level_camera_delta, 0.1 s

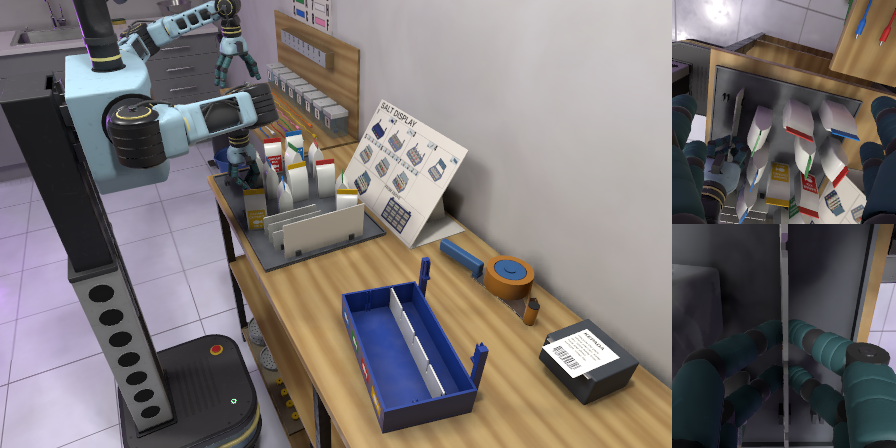R -293 710 1245, 1 100 -1, -90 0 -44, 0, tips 19 -6 130, 19 7 131, -19 8 130, -19 -6 130. L -326 457 1487, 0 100 0, 76 0 64, 112, tips 19 66 131, 19 -66 131, -19 -66 131, -19 66 131. Base. Camera 768, -1 57 82, 100 1 0

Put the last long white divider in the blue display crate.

R501496500500500500501t500524485i500464473m500466475r500534475 L500500500500500500500i500500500 B500500500
